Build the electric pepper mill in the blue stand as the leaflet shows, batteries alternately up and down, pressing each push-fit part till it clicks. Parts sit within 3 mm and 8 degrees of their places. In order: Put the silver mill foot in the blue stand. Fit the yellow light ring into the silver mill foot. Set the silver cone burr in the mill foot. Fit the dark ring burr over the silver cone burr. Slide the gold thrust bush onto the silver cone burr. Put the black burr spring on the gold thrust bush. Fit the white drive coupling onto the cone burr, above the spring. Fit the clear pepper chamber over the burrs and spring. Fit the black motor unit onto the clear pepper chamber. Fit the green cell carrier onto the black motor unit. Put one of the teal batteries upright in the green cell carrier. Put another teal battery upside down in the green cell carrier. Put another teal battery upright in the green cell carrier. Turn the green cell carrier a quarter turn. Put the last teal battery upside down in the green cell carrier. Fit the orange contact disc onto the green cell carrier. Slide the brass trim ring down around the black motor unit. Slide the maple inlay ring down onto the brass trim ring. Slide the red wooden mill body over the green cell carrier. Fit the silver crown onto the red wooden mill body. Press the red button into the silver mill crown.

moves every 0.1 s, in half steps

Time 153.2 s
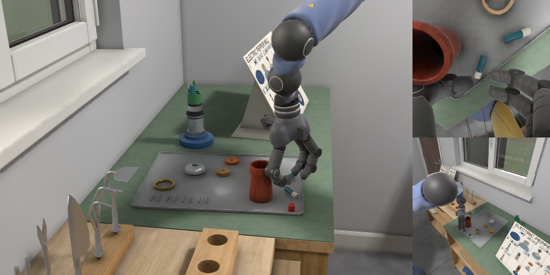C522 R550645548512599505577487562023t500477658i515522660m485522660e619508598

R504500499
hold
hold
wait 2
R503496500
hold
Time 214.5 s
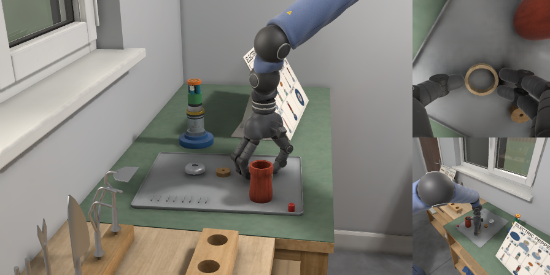C522 R534653576500600500411500454053t500462663i515537665m485537665e623506598

R502498499i500489495m500489495
Rt500497503i500503501m500503501
Rt500496504i500503501m500502501
Rt500498503i500502501m500501501
Ri500500499m500499499
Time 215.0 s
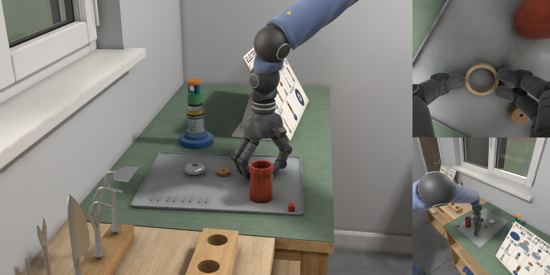C522 R533654576500600500411500454048t500464663i515534663m485534663e623506598

Rt500502498i500499498m500499498
Ri500498498
Rt500502497i500499498m500499498
hold
Rt500503498i500498498m500497499
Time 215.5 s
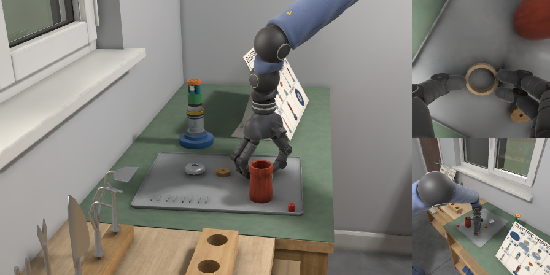C522 R533654576500600500411500454045t500465660i515533660m485533660e623506598

Rt500503497i500497499
R502496499i500497499
R502494499m500496499
Ri500496499
Rt500504499
hold
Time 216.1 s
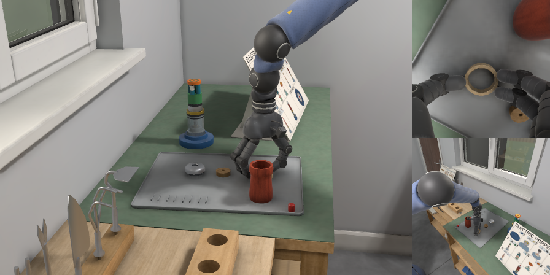C522 R533653576500600500411500454045t500465659i515532660m485533660e624506598

hold
R501480502
R498460507
R484436524
R471422543
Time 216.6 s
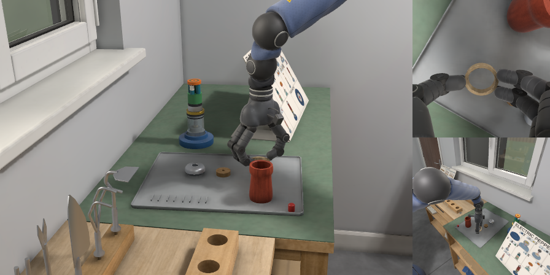C522 R532646579500600500411500454045t500465659i515532660m485533660e626503596

R464416557
R460420561
R457422563503500500500e476474476
R454424566
R452426567
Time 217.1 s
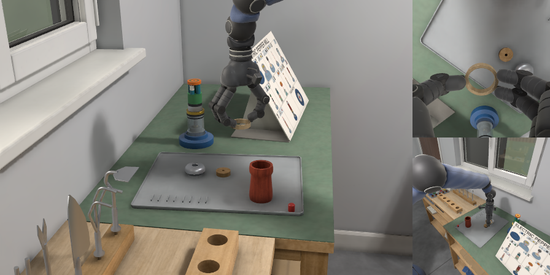C522 R520624596500600500411500454045t500465659i515532660m485533660e624494590

R453432572
R452434573
R450438574
R449442576e433496471
R449446578
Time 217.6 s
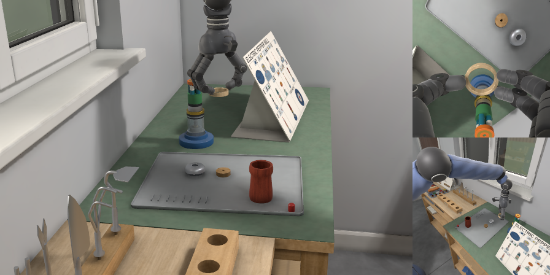C522 R504605619500600500411500454045t500465659i515532660m485533660e611491583

R446452581i500496498
R447460582503498503500
R451470579e411542482
R455478570e409558489
R466496553e424562497
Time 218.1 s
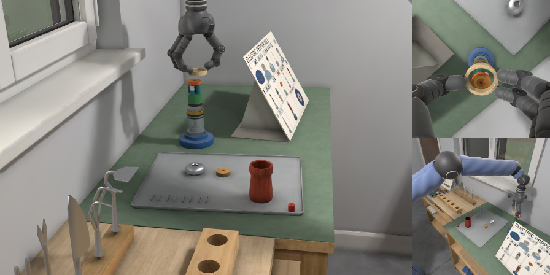C522 R489597640499600500412499453045t500465659i515532660m485532660e589497576

R482512531e450548503
R496512514503500500500
hold
R503496497
R503498497
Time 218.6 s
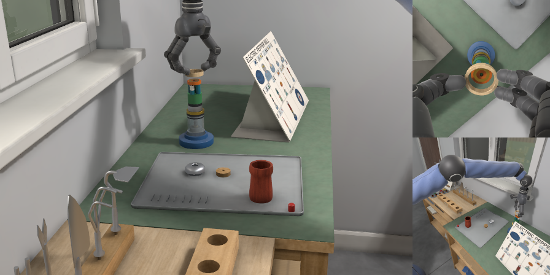C522 R488599643499600501412500453045t500465659i515532660m485532660e584502576

hold
hold
R504508499503500500500
R503522497506500500500
R503532497
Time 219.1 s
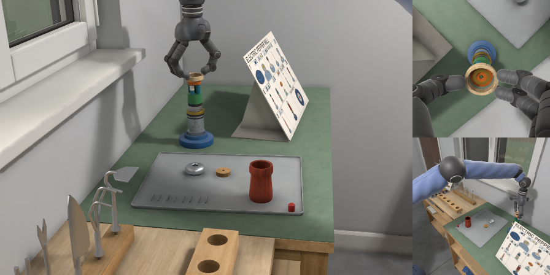C522 R488603643499600504412501453045t500465659i515532660m485532660e585502577

R503536500
R503540500
R503540497
R503530497
R504514499
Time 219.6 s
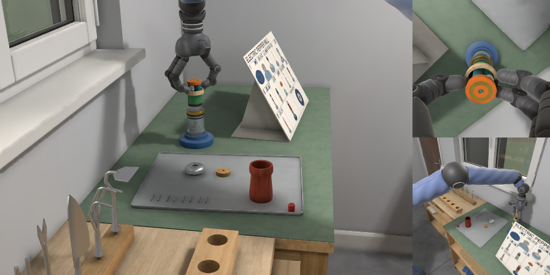C522 R488614643499600504412501453045t500465659i515532660m485532660e586508581

R504502499
hold
hold
hold
R503514497
R503532497
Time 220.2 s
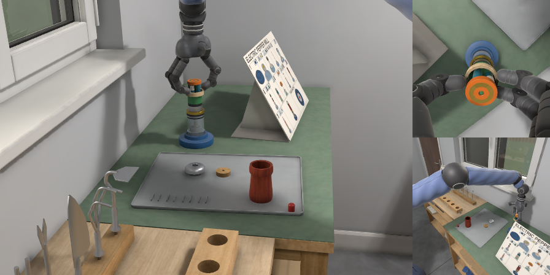C522 R488615643499600504412501453045t500465659i515532660m485532660e586509582

R504546499
R504548499
R503536497
R503522497
hold
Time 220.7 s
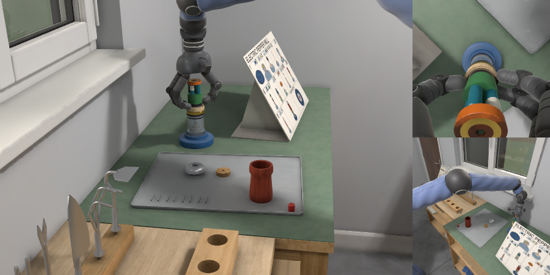C522 R488627643500600504412501453045t500465659i515532660m485532660e586515586

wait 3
Rt500502500i500497499m500498499
R503496497t500500501i500499500m500499500
Rt500499502i500502500m500502500
R503494497t500497505i500503503m500503502
R503478497t500496507i500505505m500505504
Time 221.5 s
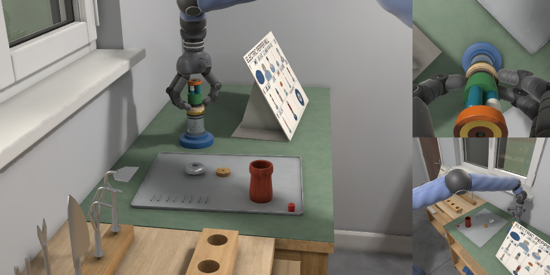C522 R488627643500600504412501453049t500463663i515534661m485534661e587515586

R503458497t500497505
R503426497t500500499i500503504m500504504
R504404499
R505402496t500500498m500501502
R505420490t500498502i500503504m500502504
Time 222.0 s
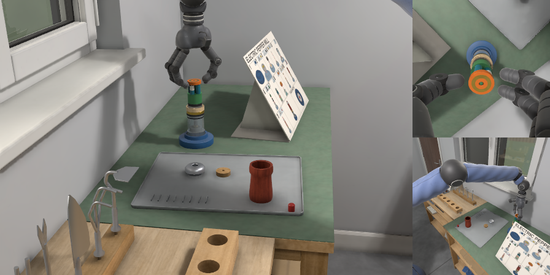C522 R488606642499600504412501453055t500461664i515539666m485539666e587505581

R515450469t500494508i500504507m500504507
R527478440i500504506e531470500
R540498418497500500500e552466508
R547508404e557478517
R547516399e555492524
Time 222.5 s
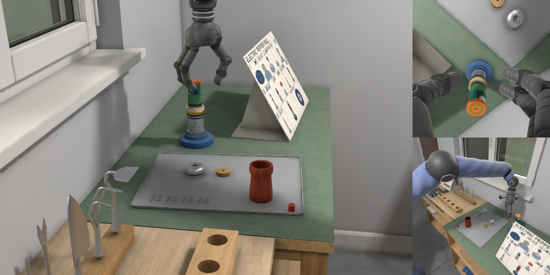C522 R497603623499600504412501453065t500456672i515543673m485543673e601495581

R546520400e549500524
R544522401496502498500e542504522
R546522400
R546520400
R546520400
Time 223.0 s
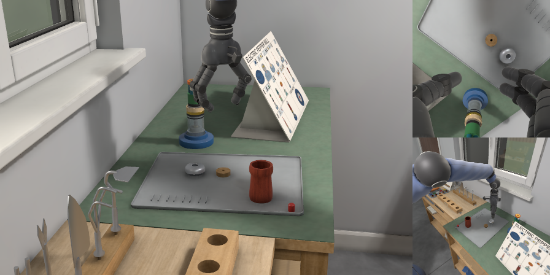C522 R508610596499600503411501454065t500456671i515543673m485543673e616493587

R544520401
R543520400496500498500e517510514
R545520398e513510512
R546520400e510514515
R546522400e506518516
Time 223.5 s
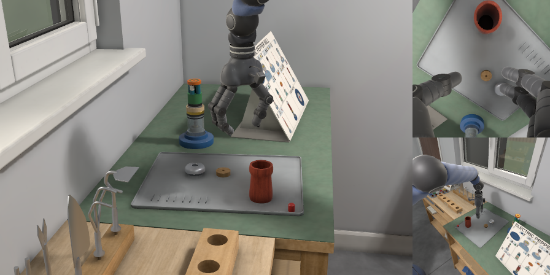C522 R520616568499600502411500454065t500456671i515543673m485543673e623495590

R544524401496500498500e500518513
R543528405
R539532414
R527534440
R514530470497500500500
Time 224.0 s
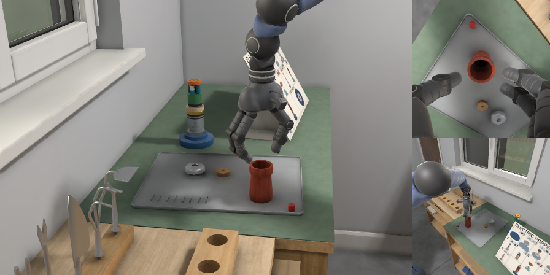C522 R529626547500600501411500454065t500456671i515543673m485543673e621499593

R506516489
hold
hold
hold
R503514500
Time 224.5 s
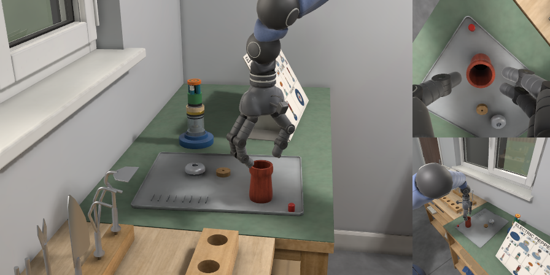C522 R530627547500600500411500454065t500456671i515543673m485543673e621501594

R504532502
R504554502
R503566500
R504556499
R503532500
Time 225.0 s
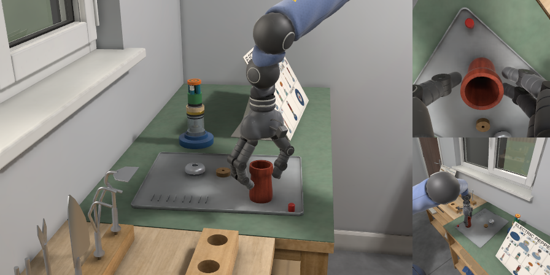C522 R530642547500600500411500454065t500456671i515543673m485543673e615508596

R504512499
R503500497
hold
Rt500502498i500495494m500496494
Rt500506491i500495493m500495493
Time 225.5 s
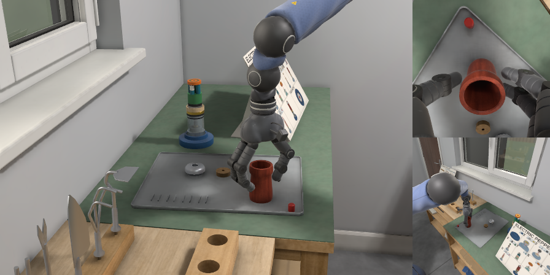C522 R530643547500600500411500454061t500457670i515540670m485541670e615509597

Ri500495493m500495493
Ri500497494m500497494
Rm500498496
Rt500500499
Rt500500503i500499500m500499500
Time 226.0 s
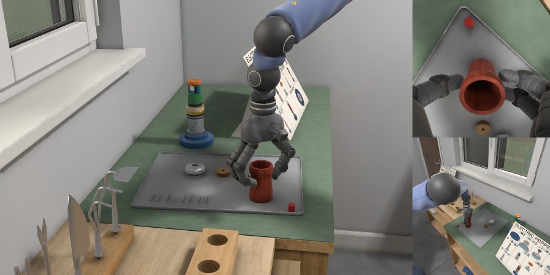C522 R530643547500600500411500454051t500462662i515536662m485536663e615509597

Rt500503503i500496499m500496499
Rt500501499i500500499m500500499
Rt500501498i500499499m500499499
R503498500t500503494i500498498m500498498
R503500500t500510496i500490498m500490498
R502502499t500504498i500497499m500497499
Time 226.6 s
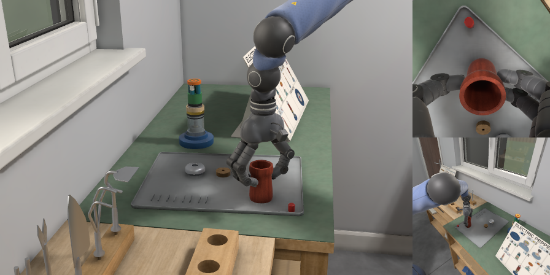C522 R530644547500600500411500454044t500466660i515532661m485533661e615509597

R502502499t500507497i500495498m500494498
Rt500512495i500493497m500492497
hold
Rt500516494i500488496m500487496
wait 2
R501484502
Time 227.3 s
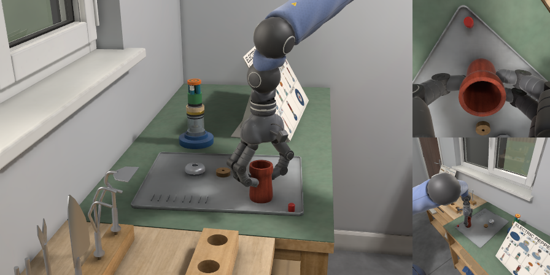C522 R530644547500600500411500454042t500467659i515531660m485532661e615510597

R499466508
R489444530
R478428551
R472424566e524462485
R470430573
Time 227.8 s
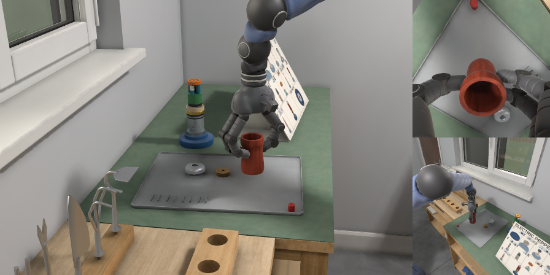C522 R525628560500600500411500454042t500467659i515531660m485532661e621502594

R469432577
R467434578
R466436580
R466438580501500502500
R465440582
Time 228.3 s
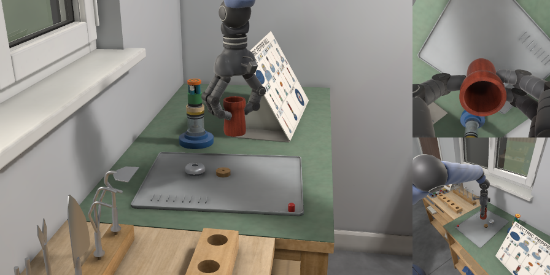C522 R515611582500600499411499454042t500467659i515531660m485532661e622494590

R467444584e475480477
R465446585e465482475
R465448585e458488476
R464452587e451494476
R463456589e444498477
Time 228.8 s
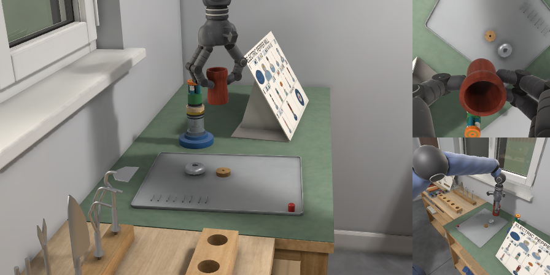C522 R505599603500600499411499454042t500467659i515531660m485532661e614489583

R462458591t500514494i500487495m500486494e437504475
R462462591501498502500e428510472
R463468589
R465472588
R467480581
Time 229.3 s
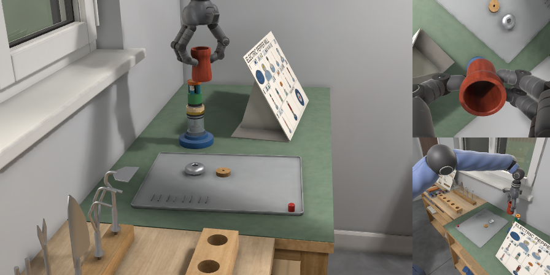C522 R493589631500600498412499453042t500467659i515531660m485532661e595491575

R472488572
R478496561
R487508540
R494514521
hold
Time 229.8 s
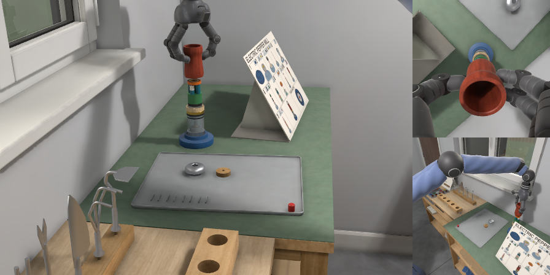C522 R488591643500600499411499453042t500467659i515531660m485532661e581498571

hold
hold
R503498497501500502500
hold
hold
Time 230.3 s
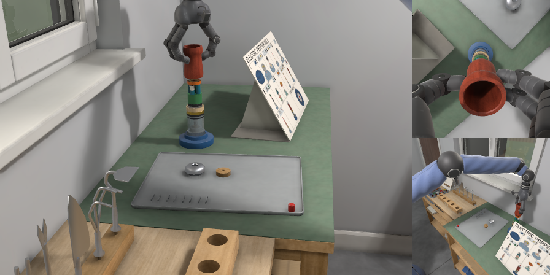C522 R488591643499600500412499453042t500467659i515531660m485532661e582498572

hold
hold
R505494496
hold
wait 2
R504508499
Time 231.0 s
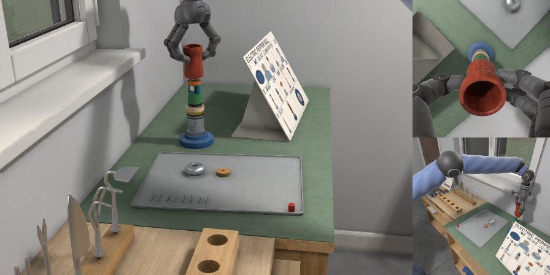C522 R488591642499600500412499453042t500467659i515531660m485532661e583498572

R504520499
R506530500
R504536499
R504540499
R503538497
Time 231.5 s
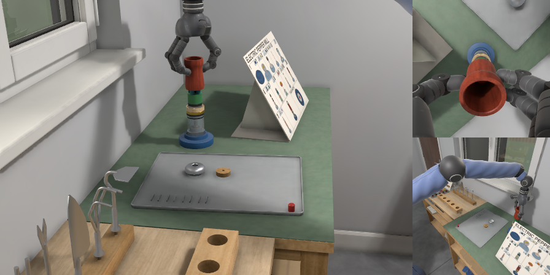C522 R488601643499600500412499453042t500467659i515531660m485532661e584502576

R503526497
R503514497498500501500
hold
hold
hold
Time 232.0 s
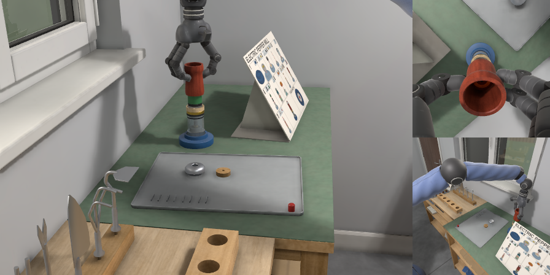C522 R488604643499600499411498454042t500467659i515531660m485532661e585504579

R504510499t500518493i500484493m500483493
R504524499t500519492m500482492
R503536497i500483492
R503538497
R504528499
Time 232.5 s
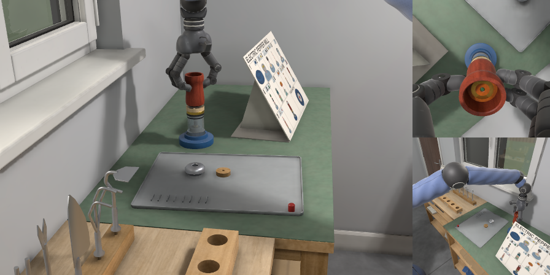C522 R488613643499600499411498453042t500467660i515531660m485532661e586508582

R504516499
R503512497
R503516497
R504522499
R504526499
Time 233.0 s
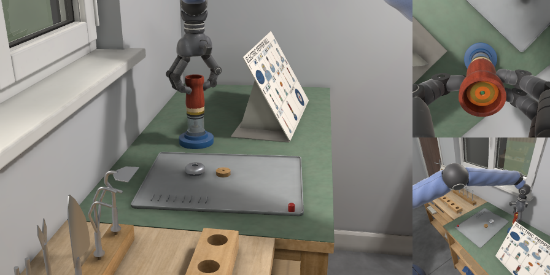C522 R488614643498600500412498453042t500467659i515531660m485532660e586510583

R504526499t500520491i500484494m500483494
hold
hold
R505510496t500510497i500491498m500491498
R505498496t500500501i500499500m500499500
R505496496t500498500i500501500m500501500
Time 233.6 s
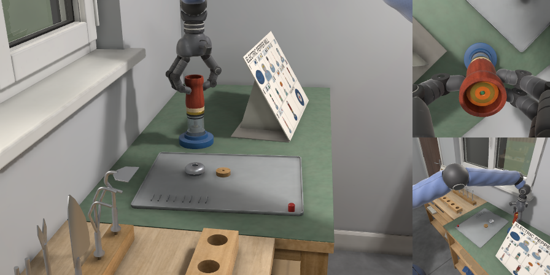C522 R488614643498600499411498453043t500466659i515531660m485532660e586510582

R506494495t500497501i500503500m500503501
R506480495t500497503i500504503m500504504
R505460496t500494508i500509511m500508511
R503430497t500494510i500505509m500505509
R503408497i500505508m500505507
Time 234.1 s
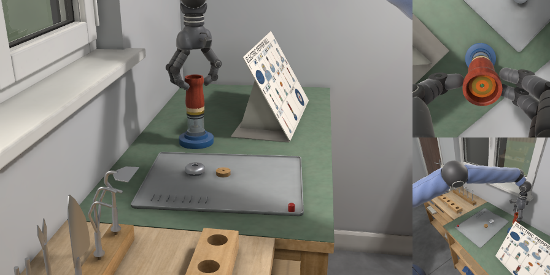C522 R488607643499600499412498453058t500459666i515540668m485541669e586505580

R503408497i500502503
R502428493t500498500i500500498m500498497
R502466477t500502496
R503502458t500502496
R506534439m500500499
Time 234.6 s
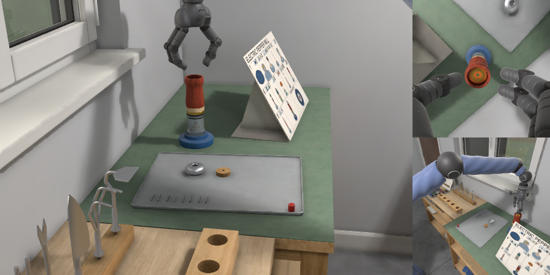C522 R488593639498600499411498454059t500458668i515540668m485539668e586498575

R506554427
R505564420500500500500
R503564418
R502564419
R502566419499502498500
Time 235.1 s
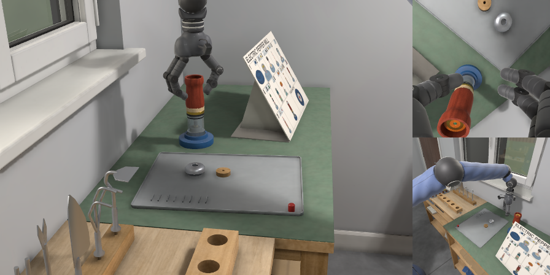C522 R488611617499600500412499453058t500459666i515540668m485539668e596502584

R505566420e494532518
R505564420
R505564420
R503566421
R503568426
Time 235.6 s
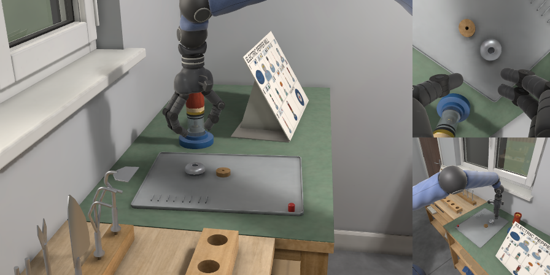C522 R489630595500600500411500454058t500459666i515540668m485539668e595510589

R503564436500500500500
R503552458
R503536479
R503516492
hold
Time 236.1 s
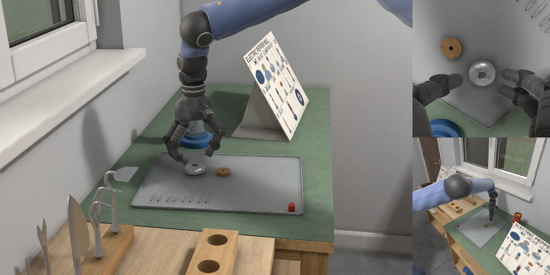C522 R489643585500600500411500454058t500459666i515540668m485539668e593517591

R503494500
R503496500
hold
hold
R503498500
R501498502
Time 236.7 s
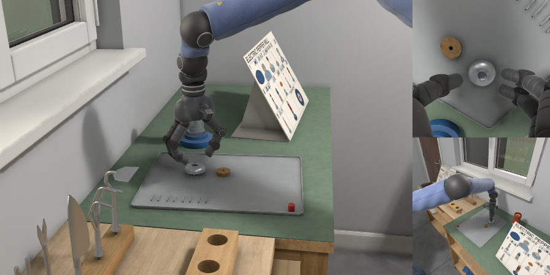C522 R489643585500600500411500454058t500459666i515540668m485539668e593518591

hold
hold
hold
R502504499
R503516500
R503530500
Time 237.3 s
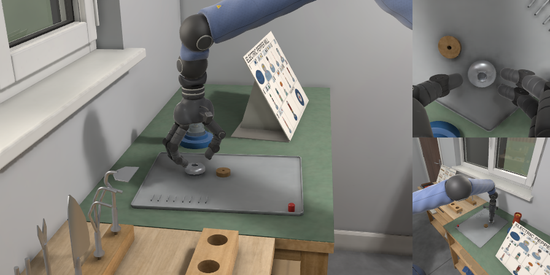C522 R488646586500600500411500454058t500459666i515540668m485539668e592519592

R503536500
R503530500e484524503
R502518499e487516500
R502506499
hold
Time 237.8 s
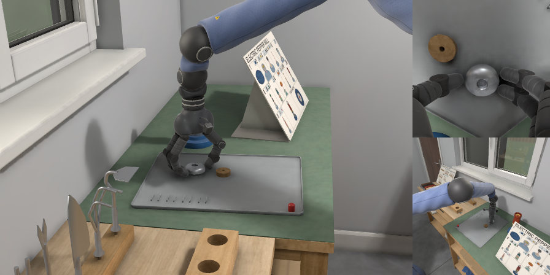C522 R488653586500600500411500454058t500459666i515540668m485539668e590522592

hold
Rt500502498i500496495m500497495
Rt500503498i500499500m500499500
Rt500505499i500496500m500497500
Rt500502496i500499497m500499497
Rt500502501i500497498m500497498
Rt500505500i500495498m500494498
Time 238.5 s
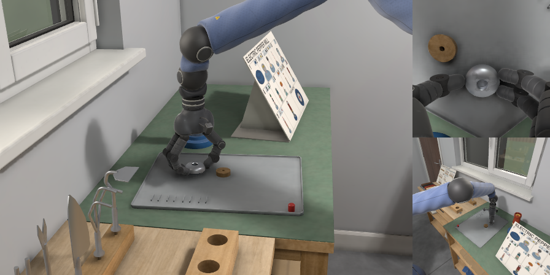C522 R488653586500600500411500454051t500463664i515536664m485536664e590523592

Rt500509500i500493499m500493499
Rt500509498
R503498497t500509495i500494497m500494497
Rm500493497
R503498500
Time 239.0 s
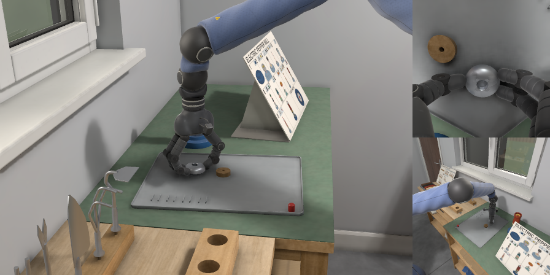C522 R488653586500600500411500454047t500464663i515534663m485535664e590523593

R503498500i500494497m500493497
hold
hold
hold
R502478499
R503458500
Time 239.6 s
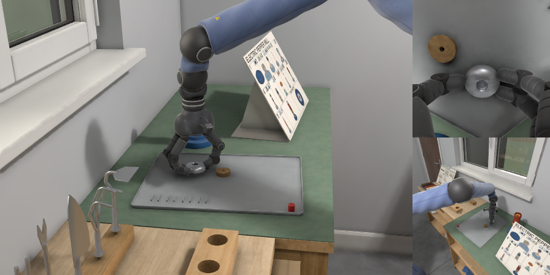C522 R488652586500600500411500454047t500464662i515534662m485534663e590522592

R503428510
R503406521
R503398537
R502402551502500499500t500509497i500495499m500494498
R501408562e494458471
